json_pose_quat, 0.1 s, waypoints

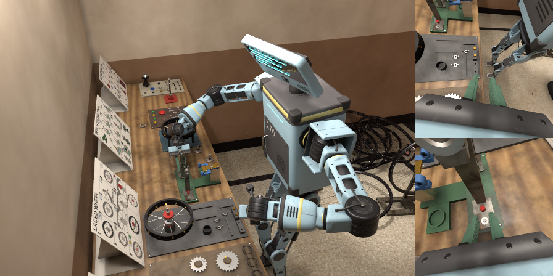R 495 -210 26, 1 64 -77, 100 0 1, 23. L 307 307 178, -15 -59 -79, -96 27 -1, 23. Base. Camera 678 1125 1166, -19 -79 -58, -97 24 -1
{"right": {"position": [0.495, -0.210, 0.026], "rotation": [0.236, -0.664, -0.665, -0.246], "gripper": 0.023}, "left": {"position": [0.307, 0.307, 0.178], "rotation": [0.254, 0.572, -0.754, 0.200], "gripper": 0.023}, "base": [0.000, 0.000, 0.000]}

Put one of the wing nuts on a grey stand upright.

{"right": {"position": [0.488, -0.220, 0.050], "rotation": [0.238, -0.665, -0.664, -0.245]}}
